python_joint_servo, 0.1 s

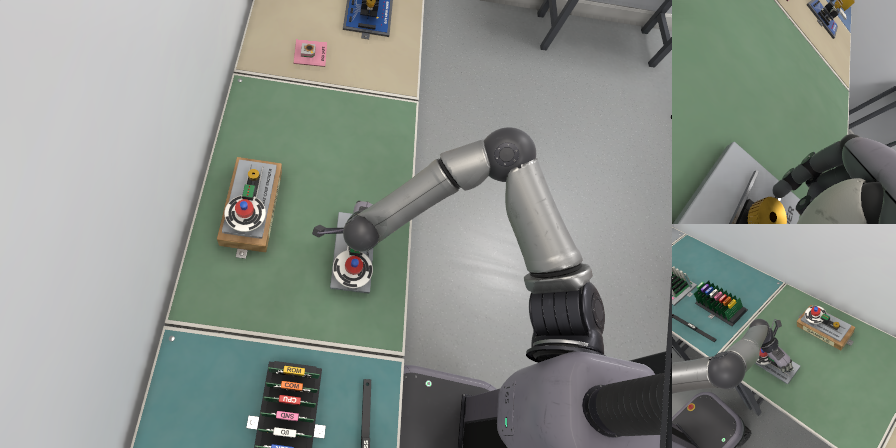R joints 132 52 21 109 79 80 -37, 433 -352 888, 0 1 -100, -8 -100 -1, 20, tips 13 17 104, 13 62 106, 5 37 62, -9 34 55. Torso joints 765. Base. Camera 475 132 1894, 1 -43 -90, -98 -20 9
arm.servo_j([2.299, 0.906, 0.371, 1.909, 1.380, 1.392, -0.645])
arm.gripper.move(0.020)
arm.move_thumb(0.013, 0.017, 0.104)
arm.move_index(0.013, 0.062, 0.106)
arm.move_middle(0.005, 0.037, 0.062)
arm.move_ring(-0.009, 0.034, 0.055)
torso.move(0.765)
base.move(0.000, 0.000, 0.000)

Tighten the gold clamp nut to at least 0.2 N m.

arm.servo_j([2.548, 1.075, 0.139, 2.119, 0.985, 1.150, -1.070])
